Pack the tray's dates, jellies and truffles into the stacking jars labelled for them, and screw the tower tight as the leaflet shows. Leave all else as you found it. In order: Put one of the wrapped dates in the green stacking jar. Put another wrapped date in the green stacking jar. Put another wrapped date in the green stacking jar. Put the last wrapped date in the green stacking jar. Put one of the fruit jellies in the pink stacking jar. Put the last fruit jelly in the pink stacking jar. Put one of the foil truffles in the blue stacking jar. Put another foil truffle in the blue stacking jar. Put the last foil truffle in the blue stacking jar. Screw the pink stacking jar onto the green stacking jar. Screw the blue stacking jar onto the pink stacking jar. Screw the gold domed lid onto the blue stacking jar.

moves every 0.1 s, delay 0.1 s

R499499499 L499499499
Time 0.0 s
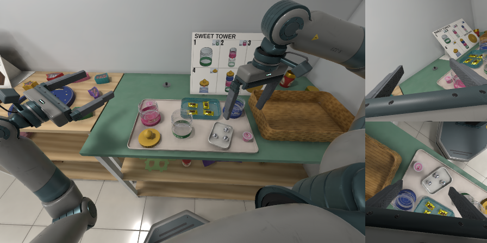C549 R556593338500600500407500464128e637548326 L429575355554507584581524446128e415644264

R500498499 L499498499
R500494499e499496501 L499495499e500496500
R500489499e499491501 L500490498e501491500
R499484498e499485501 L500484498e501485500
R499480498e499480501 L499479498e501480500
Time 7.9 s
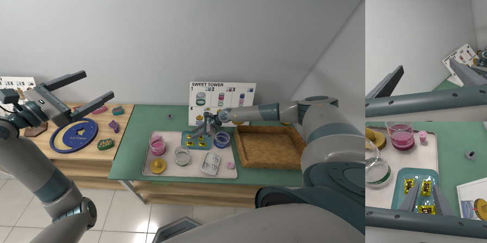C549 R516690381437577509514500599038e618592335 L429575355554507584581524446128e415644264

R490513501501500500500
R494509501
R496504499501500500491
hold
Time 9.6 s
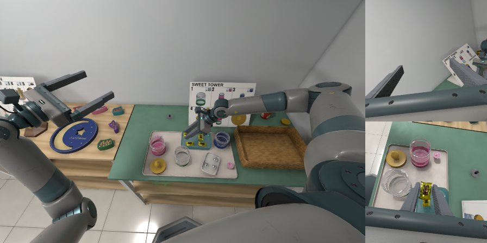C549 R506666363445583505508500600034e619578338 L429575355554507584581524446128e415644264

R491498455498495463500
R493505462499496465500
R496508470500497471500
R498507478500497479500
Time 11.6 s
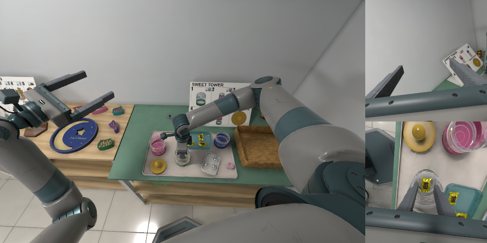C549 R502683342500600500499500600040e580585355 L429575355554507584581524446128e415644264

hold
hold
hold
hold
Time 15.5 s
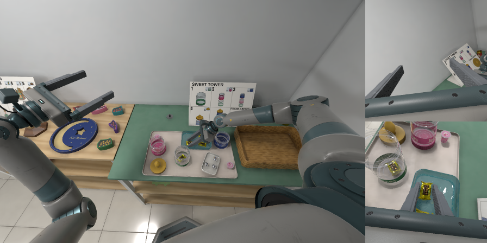C549 R512694369438578498497500600034e615592337 L429575355554507584581524446128e415644264

R489455497500508496500e502466511
R485455494500510494500e501475508
R482458492499512493500e501492502
R480458488498516491500e497506500
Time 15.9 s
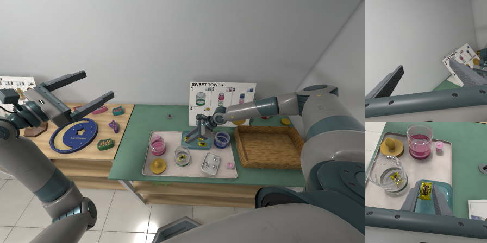C549 R508678367443582504508500600034e617582339 L429575355554507584581524446128e415644264

R479457484497520487500e487512505
R482462474495523481500e470510516
R486472462492524474500
R493486454489522470500
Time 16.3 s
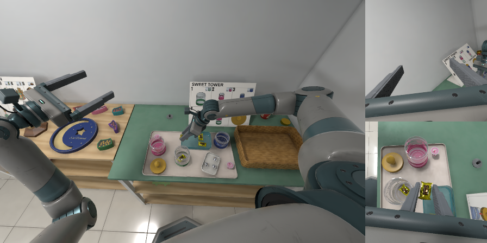C549 R502666361458590511529502596034e613585341 L429575355554507584581524446128e415644264

R499497450488519469500
R503503456488515474500
R504505464490511480500
R504503477493507487500
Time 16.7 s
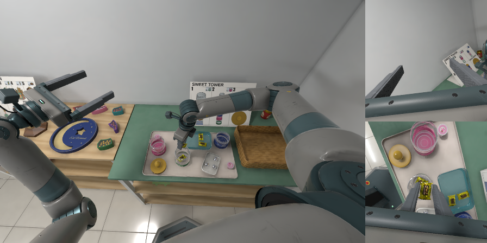C549 R502665345494600503551500586034e590587351 L429575355554507584581524446128e416644264

R502501487
R501500494
hold
hold
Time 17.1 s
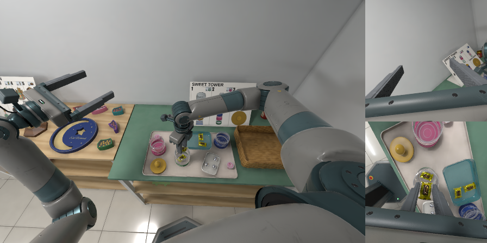C549 R502666342500600500554500584034e585588352 L429575355554507584581524446128e415644264

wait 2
R501508498
R502517498
R502525498
R501527499e498512496
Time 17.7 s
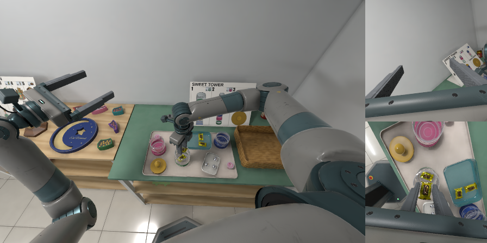C549 R502668342500600500554500584034e586589352 L429575355554507584581524446128e415644264

R501528499e498512496
R500527499
R500522499
R500517499
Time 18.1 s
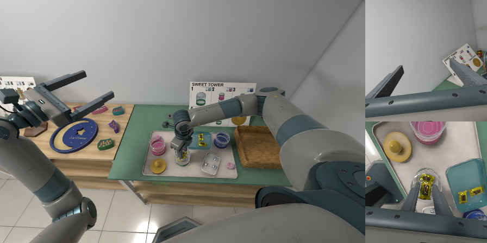C549 R503679342500600500554500584034e585595350 L429575355554507584581524446128e415644264

R500509499
R500504499500500500510
R500500498500500500506
hold
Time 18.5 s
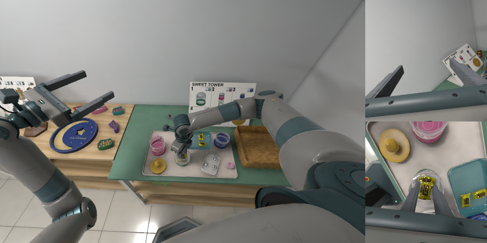C549 R503683342500600500554500584034e585596349 L429575355554507584581524446128e415644264

hold
hold
hold
hold
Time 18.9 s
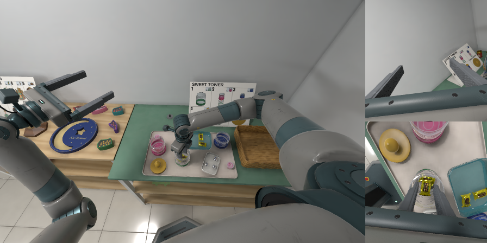C549 R503683341500600500554500584040e585596349 L429575355554507584581524446128e415644264

hold
hold
R500482499
R500464500
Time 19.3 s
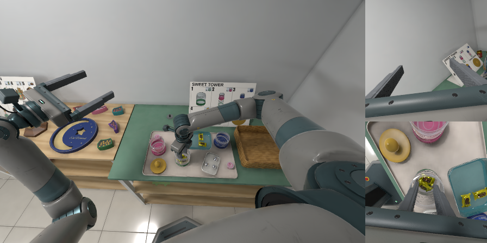C549 R503683341500600500554500584040e585596349 L429575355554507584581524446128e415644264

R501445501501501501500
R503440504502503503500
R510448513506511508500e529473499
R517465525511519513500e546481489
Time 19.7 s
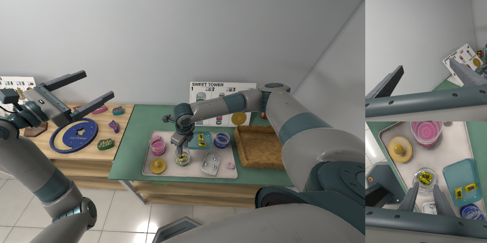C549 R503665342498600502556500583040e587589351 L429575355554507584581524446128e415644264

R525492536516527517500
R529515541518530517516
R533531543518532515500
R535537544517533511500
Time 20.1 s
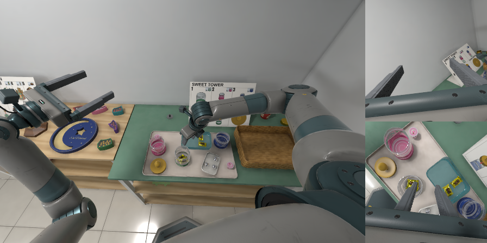C549 R512665357482595526582500558056e608588343 L429575355554507584581524446128e415644264

R537539544514534507500
R537539542511534504500e509524483
R534536537508531502500e501521489
R530532531505527501500e497518493
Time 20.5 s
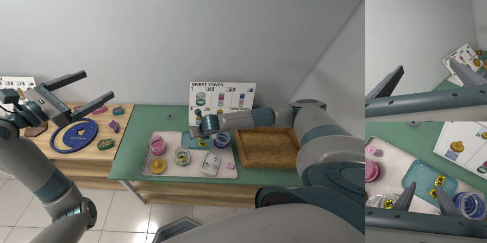C549 R525678372490589544598500522056e614597335 L429575355554507584581524446128e415644264

R523525523503521500500e495515496
R517517516502515500500e495510498
R509508509
R505503503
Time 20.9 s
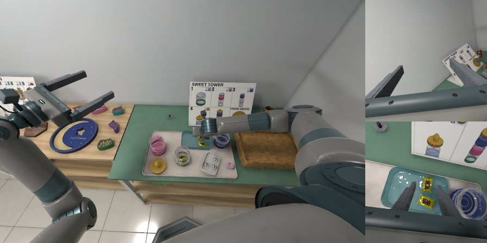C549 R532685378499588547600500502056e613600334 L429575355554507584581524446128e415644264

R501500500
hold
hold
R499511504500502500492
R499521508500503500500
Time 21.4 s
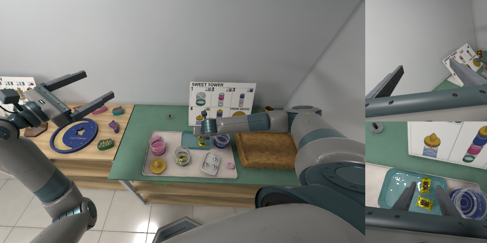C549 R532686379499588547600500501056e612601334 L429575355554507584581524446128e415644264

R499526510500503500500
R499521508
R501512504
R500505501500500500481
